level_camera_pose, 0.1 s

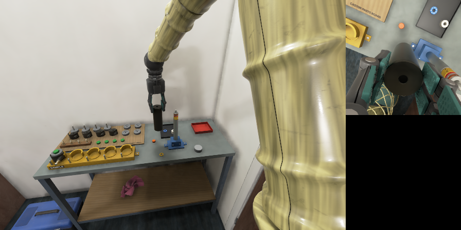R -82 331 642, 0 100 0, 96 0 28, 48. Head -25 31. Camera 618, 0 51 86, 100 0 0
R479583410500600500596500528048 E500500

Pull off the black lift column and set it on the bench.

R477595410500600500596500528038
